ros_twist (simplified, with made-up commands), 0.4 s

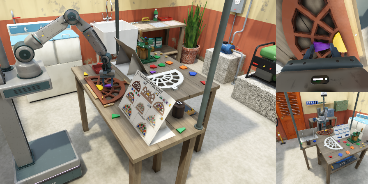R 571 -141 52, 1 1 -100, -90 44 0, 53. Base. Camera 40 -1469 870, 44 72 -53, 86 -51 3

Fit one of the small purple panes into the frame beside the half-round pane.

twist: {linear: {x: -0.005, y: -0.003, z: -0.026}, angular: {x: 0.00, y: 0.00, z: -0.02}}
gripper: {position: 0.042}
cmd_vel: {linear: {x: 0.000, y: 0.000}, angular: {z: 0.000}}
